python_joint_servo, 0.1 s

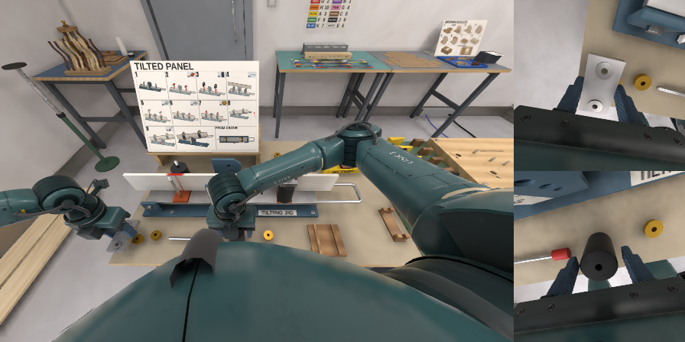R joints 71 19 -97 117 -112 86 -65, 303 -10 65, 1 1 -100, -26 -96 -1, 67. L joints 93 64 -120 112 -100 64 -145, 390 308 53, 1 0 -100, -26 -97 0, 48. Torso joints 422. Base. Head -15 49. Camera 105 -20 547, 64 -17 -75, -26 -97 0
right.servo_j([1.247, 0.327, -1.700, 2.038, -1.961, 1.501, -1.131])
right.gripper.move(0.067)
left.servo_j([1.626, 1.122, -2.102, 1.957, -1.746, 1.111, -2.533])
left.gripper.move(0.048)
torso.move(0.422)
base.move(0.000, 0.000, 0.000)
head.move(-0.260, 0.851)

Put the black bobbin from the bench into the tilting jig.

right.servo_j([1.243, 0.327, -1.704, 2.035, -1.969, 1.497, -1.132])
left.servo_j([1.627, 1.122, -2.102, 1.959, -1.746, 1.112, -2.533])
left.gripper.move(0.030)
